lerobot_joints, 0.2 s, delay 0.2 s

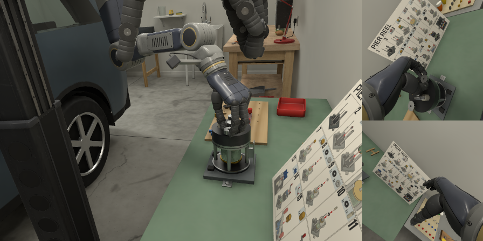R joints 92 49 -53 120 60 -100 1, 368 -393 1248, 0 0 -100, 100 0 0, 96, tips 15 -12 123, 21 106 124, 4 106 125, -13 107 122, -28 104 102. L joints -13 13 -23 86 13 -61 -13, 433 -65 993, 0 0 -100, -67 74 0, 16, tips 14 -31 124, 24 -63 125, 6 -61 125, -10 -41 57, -21 -41 52. Torso joints 817. Base. Camera 389 -649 1288, -11 90 -42, 99 8 -8
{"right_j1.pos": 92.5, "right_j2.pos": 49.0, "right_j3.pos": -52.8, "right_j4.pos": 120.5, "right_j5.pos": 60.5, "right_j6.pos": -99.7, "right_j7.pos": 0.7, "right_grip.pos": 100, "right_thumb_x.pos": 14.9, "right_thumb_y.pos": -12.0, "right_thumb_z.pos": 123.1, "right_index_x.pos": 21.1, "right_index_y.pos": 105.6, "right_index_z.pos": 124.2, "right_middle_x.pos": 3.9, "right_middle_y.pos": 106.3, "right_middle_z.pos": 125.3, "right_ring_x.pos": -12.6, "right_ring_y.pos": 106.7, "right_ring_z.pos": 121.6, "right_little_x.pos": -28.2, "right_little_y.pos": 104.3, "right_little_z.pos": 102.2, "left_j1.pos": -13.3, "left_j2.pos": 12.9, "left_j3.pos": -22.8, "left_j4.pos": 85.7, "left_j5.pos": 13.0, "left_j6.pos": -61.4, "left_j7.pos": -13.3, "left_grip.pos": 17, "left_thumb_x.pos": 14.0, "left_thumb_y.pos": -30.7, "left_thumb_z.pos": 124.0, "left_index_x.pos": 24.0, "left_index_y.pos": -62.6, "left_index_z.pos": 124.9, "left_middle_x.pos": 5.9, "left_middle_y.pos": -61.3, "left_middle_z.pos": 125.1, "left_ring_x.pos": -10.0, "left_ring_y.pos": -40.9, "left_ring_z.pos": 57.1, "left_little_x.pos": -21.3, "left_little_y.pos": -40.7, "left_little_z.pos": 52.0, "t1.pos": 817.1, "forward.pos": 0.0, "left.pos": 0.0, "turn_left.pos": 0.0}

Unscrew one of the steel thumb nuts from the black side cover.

{"right_j1.pos": 92.4, "right_j2.pos": 49.0, "right_j3.pos": -52.9, "right_j4.pos": 120.4, "right_j5.pos": 60.3, "right_j6.pos": -99.6, "right_j7.pos": 0.7, "right_grip.pos": 100, "right_thumb_x.pos": 14.9, "right_thumb_y.pos": -12.0, "right_thumb_z.pos": 123.1, "right_index_x.pos": 21.1, "right_index_y.pos": 105.6, "right_index_z.pos": 124.3, "right_middle_x.pos": 3.9, "right_middle_y.pos": 106.3, "right_middle_z.pos": 125.3, "right_ring_x.pos": -12.6, "right_ring_y.pos": 106.7, "right_ring_z.pos": 121.6, "right_little_x.pos": -28.2, "right_little_y.pos": 104.3, "right_little_z.pos": 102.2, "left_j1.pos": -42.5, "left_j2.pos": 14.3, "left_j3.pos": -5.5, "left_j4.pos": 83.3, "left_j5.pos": -25.5, "left_j6.pos": -71.9, "left_j7.pos": 48.6, "left_grip.pos": 1, "left_thumb_x.pos": 17.0, "left_thumb_y.pos": -44.7, "left_thumb_z.pos": 120.0, "left_index_x.pos": 22.7, "left_index_y.pos": -55.2, "left_index_z.pos": 122.5, "left_middle_x.pos": 5.9, "left_middle_y.pos": -54.9, "left_middle_z.pos": 122.1, "left_ring_x.pos": -10.4, "left_ring_y.pos": -41.3, "left_ring_z.pos": 56.4, "left_little_x.pos": -21.3, "left_little_y.pos": -41.7, "left_little_z.pos": 51.0, "t1.pos": 817.4, "forward.pos": 0.1, "left.pos": 0.0, "turn_left.pos": 0.0}
